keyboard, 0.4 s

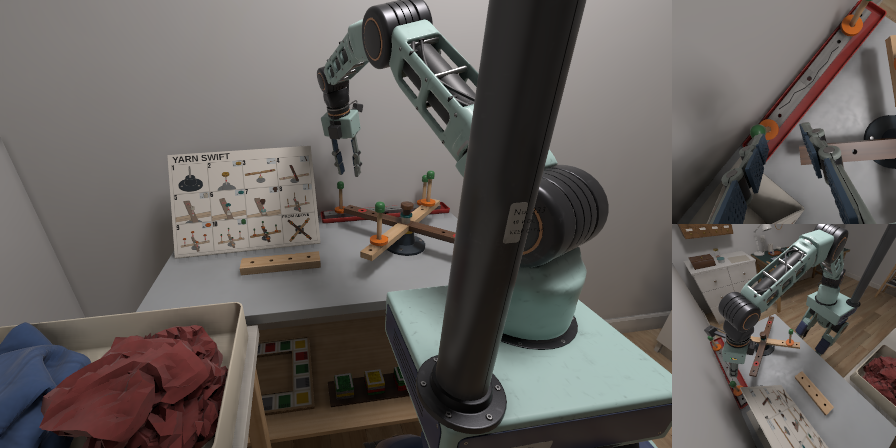R 32 298 1019, 15 95 26, 88 0 -48, 45. Base. Camera 487, -1 44 90, 100 3 0

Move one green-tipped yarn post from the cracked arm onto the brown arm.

> a24 f10 w28 i2 q29
